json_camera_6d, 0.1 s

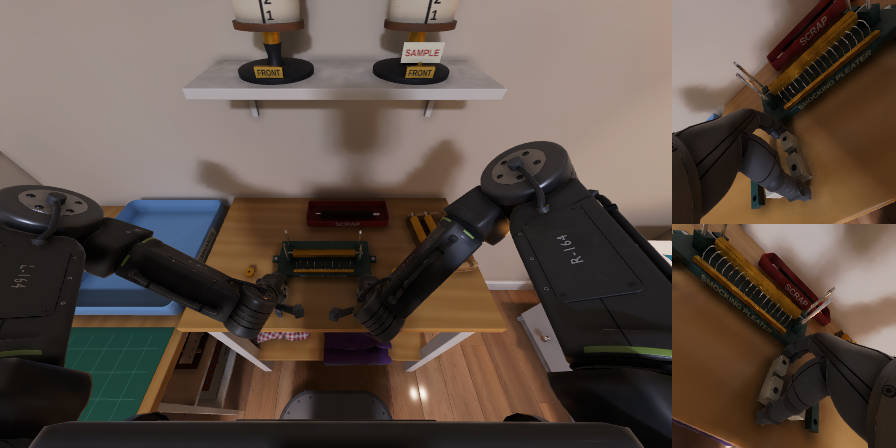R 70 195 583, 0 65 76, 9 -75 65, 74, tips 13 -4 105, 20 83 106, 5 82 105, -9 34 56, -18 33 50. L -143 191 585, 0 66 75, 9 75 -66, 74, tips 13 4 104, 20 -82 106, 5 -83 106, -8 -34 56, -18 -33 50. Base. Head 0 49. Camera 587, 0 -66 -75
{"right": {"position": [0.070, 0.195, 0.583], "rotation": [-0.996, -0.066, 0.059, 0.088, -0.755, 0.650], "gripper": 0.074, "thumb": [0.013, -0.004, 0.105], "index": [0.020, 0.083, 0.106], "middle": [0.005, 0.082, 0.105], "ring": [-0.009, 0.034, 0.056], "little": [-0.018, 0.033, 0.050]}, "left": {"position": [-0.143, 0.191, 0.585], "rotation": [0.996, -0.065, 0.056, 0.086, 0.750, -0.655], "gripper": 0.074, "thumb": [0.013, 0.004, 0.104], "index": [0.020, -0.082, 0.106], "middle": [0.005, -0.083, 0.106], "ring": [-0.008, -0.034, 0.056], "little": [-0.018, -0.033, 0.050]}, "base": [0.000, 0.000, 0.000], "head": [0.002, 0.852]}

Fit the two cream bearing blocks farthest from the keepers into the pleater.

{"right": {"position": [0.070, 0.195, 0.583], "rotation": [-0.996, -0.067, 0.058, 0.089, -0.755, 0.650], "gripper": 0.067, "thumb": [0.013, 0.001, 0.105], "index": [0.020, 0.078, 0.106], "middle": [0.005, 0.076, 0.105], "ring": [-0.009, 0.033, 0.055], "little": [-0.018, 0.033, 0.050]}, "left": {"position": [-0.143, 0.191, 0.584], "rotation": [0.996, -0.065, 0.056, 0.086, 0.750, -0.655], "gripper": 0.067, "thumb": [0.013, -0.001, 0.104], "index": [0.020, -0.078, 0.106], "middle": [0.005, -0.078, 0.106], "ring": [-0.008, -0.034, 0.056], "little": [-0.018, -0.032, 0.050]}, "base": [0.000, 0.000, 0.000], "head": [0.004, 0.851]}
